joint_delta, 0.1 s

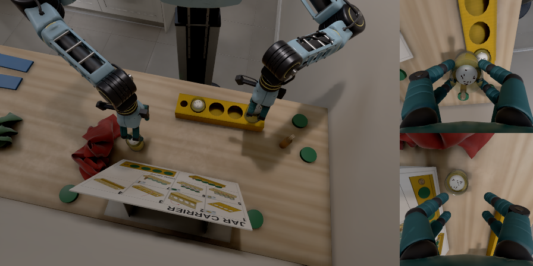R joints 84 45 -94 94 -95 82 59, 502 -202 988, -1 1 -100, -98 18 1, 57, tips 18 -37 131, 19 37 131, -19 37 131, -19 -37 131. L joints 60 44 -60 109 71 -104 36, 455 179 1030, 1 1 -100, -94 35 -1, 37, tips 19 27 130, 19 -27 131, -19 -26 131, -19 27 131. Torso joints 793. Base. Camera 800 -33 1648, -39 4 -92, 1 100 4

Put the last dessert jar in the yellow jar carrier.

R494508498450499488444499t500500500i500500500r500499500 L490496453578501519681485t500482494i500529489m500529488r500470488 B500500500
